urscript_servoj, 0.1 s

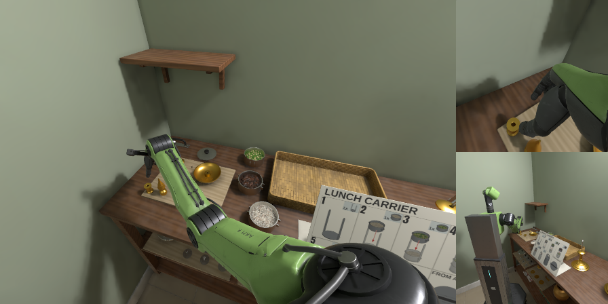R joints 46 -7 67 -72 26, 729 -53 145, 10 36 -93, 96 -26 0, 29, tips 15 16 125, 15 78 125, 7 44 74, -10 40 66. Torso joints 722. Base. Head -33 40. Camera 121 -47 667, 64 -42 -64, -55 -84 0
servoj([0.8080, -0.1291, 1.1737, -1.2512, 0.4552])
rq_move(178)
set_thumb([0.015, 0.016, 0.125])
set_index([0.015, 0.078, 0.125])
set_middle([0.007, 0.044, 0.074])
set_ring([-0.010, 0.040, 0.066])
set_torso([0.722])
set_base([0.000, 0.000, 0.0000])
set_head([-0.5771, 0.6986])

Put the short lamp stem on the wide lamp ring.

servoj([0.8170, -0.1294, 1.1857, -1.2720, 0.4564])
set_index([0.015, 0.077, 0.126])
set_torso([0.698])
set_base([0.000, 0.000, -0.0001])
